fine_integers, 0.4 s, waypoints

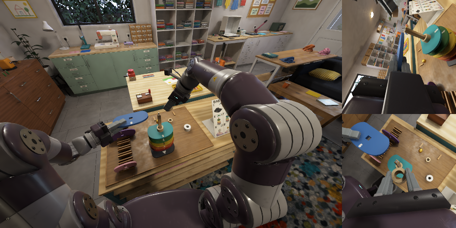R 445 -61 408, 26 44 -86, 86 -52 0, 36. L 414 160 349, 63 -77 -9, -18 -4 -98, 13. Base. Camera 22 -11 757, 72 -10 -69, -14 -99 0
44514,-6109,40774,-24384,-13768,-6660,3629,41416,16034,34907,-8667,19025,-18506,1276,0,0,0

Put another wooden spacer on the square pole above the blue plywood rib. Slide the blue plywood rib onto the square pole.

43691,-5959,41469,-24439,-13752,-6535,2614,41044,14355,37230,-6757,18233,-18214,0,1,-1,-1
